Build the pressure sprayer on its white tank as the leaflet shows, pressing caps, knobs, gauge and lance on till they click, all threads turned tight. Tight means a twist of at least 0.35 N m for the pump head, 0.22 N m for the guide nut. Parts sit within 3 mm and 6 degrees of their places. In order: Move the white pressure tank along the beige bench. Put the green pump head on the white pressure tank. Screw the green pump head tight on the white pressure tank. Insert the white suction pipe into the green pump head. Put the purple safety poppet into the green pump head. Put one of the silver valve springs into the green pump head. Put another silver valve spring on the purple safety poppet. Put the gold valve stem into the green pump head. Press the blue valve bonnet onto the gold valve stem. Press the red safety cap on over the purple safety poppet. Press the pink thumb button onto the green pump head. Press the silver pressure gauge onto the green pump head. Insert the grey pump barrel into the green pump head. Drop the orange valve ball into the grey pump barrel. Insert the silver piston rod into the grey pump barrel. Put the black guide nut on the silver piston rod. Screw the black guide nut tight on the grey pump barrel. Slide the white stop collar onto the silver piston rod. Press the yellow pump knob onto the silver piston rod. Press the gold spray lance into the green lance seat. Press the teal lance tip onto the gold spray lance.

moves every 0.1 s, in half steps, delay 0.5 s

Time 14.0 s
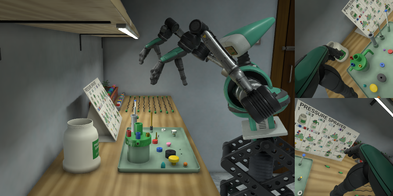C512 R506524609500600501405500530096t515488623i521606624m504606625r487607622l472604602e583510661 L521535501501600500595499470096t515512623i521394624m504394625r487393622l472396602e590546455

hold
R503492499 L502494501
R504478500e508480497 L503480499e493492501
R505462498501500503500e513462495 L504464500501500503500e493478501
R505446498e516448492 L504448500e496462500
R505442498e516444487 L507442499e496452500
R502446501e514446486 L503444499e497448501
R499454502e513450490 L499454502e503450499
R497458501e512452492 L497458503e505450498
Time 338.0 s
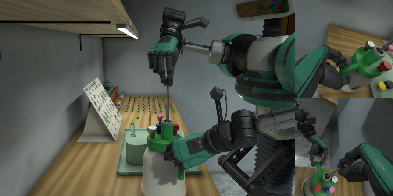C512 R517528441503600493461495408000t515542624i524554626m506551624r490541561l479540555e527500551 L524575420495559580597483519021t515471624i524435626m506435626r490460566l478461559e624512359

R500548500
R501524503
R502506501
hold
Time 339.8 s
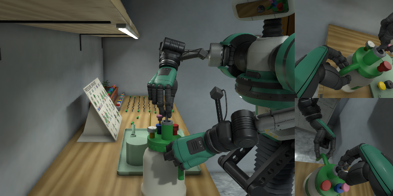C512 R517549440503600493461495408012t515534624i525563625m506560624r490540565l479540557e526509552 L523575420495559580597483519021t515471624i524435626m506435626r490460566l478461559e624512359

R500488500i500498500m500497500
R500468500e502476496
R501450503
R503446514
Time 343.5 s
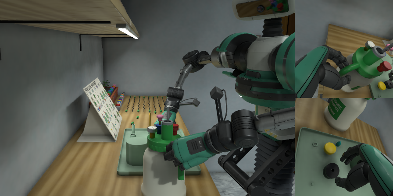C512 R522601508500600500454500411045t515517624i524577626m506577626r490540566l478539559e562522604 L524575420495559580597483519021t515471624i524435626m506435626r490460566l478461559e624512359

R508514497
R510524496
R513534495
R510536496
R505528498
R500516500
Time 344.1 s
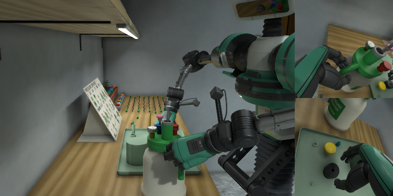C512 R522602508500600500454500411051t515514624i524579625m506580626r490540566l478539559e561523603 L524575420495559580597483519021t515471624i524435626m506435626r490460566l478461559e624512359

R502508501
hold
hold
hold
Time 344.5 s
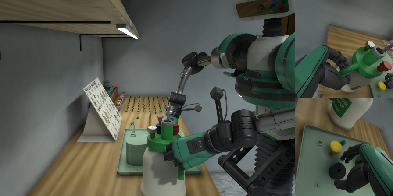C512 R524608507500600500454500411051t515514624i524579625m506580626r490540566l478539559e560526602 L524575420495559580597483519021t515471624i524435626m506435626r490460566l478461559e624512359

Rt500506500i500495500m500495500
hold
Rt500506500i500495500m500494500
Rt500504500i500495500m500494500
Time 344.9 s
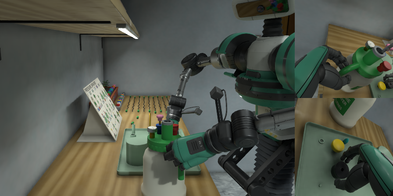C512 R525610507500600500454500411051t515514624i524579625m506580626r490540566l478539559e560526602 L524575420495559580597483519021t515471624i524435626m506435626r490460566l478461559e624512359

Rt500499500i500495500m500499500
Rt500504499i500498499m500498499
Rt501513498i499496499m500495498r500501498l501500499
Rt502521496i499493498m500491497r500500497l501500497
R495484496500498500500t501515497i499494499m500493498
